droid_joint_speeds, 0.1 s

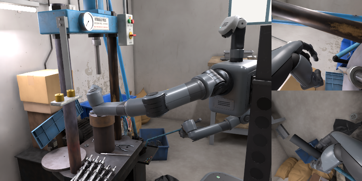R joints -4 11 -54 89 -49 -91 -90, 432 -154 512, 79 -61 0, -12 -16 -98, 17, tips 17 30 124, 25 64 125, 6 64 125, -14 64 121. L joints 34 75 -43 71 2 34 44, 719 407 824, 80 -15 -58, -32 72 -61, 12, tips 17 -26 107, 26 -66 109, 6 -44 75, -13 -40 67. Torso joints 406. Base. Camera -315 1150 1168, 66 -71 -24, -74 -67 -4

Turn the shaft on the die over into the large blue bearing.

[0.00, 0.00, 0.00, 0.01, 0.00, 0.00, 0.00, 0.82, 0.000, 0.000, 0.000, 0.000, 0.000, 0.000, 0.000, 0.000, 0.000, 0.000, 0.000, 0.000, -0.89, -0.33, 1.11, 0.80, 0.39, -1.12, -0.30, 0.87, 0.000, 0.000, 0.000, 0.000, 0.000, 0.000, 0.000, 0.000, 0.000, 0.000, 0.000, 0.000, 0.000, 0.000, 0.000, 0.00]
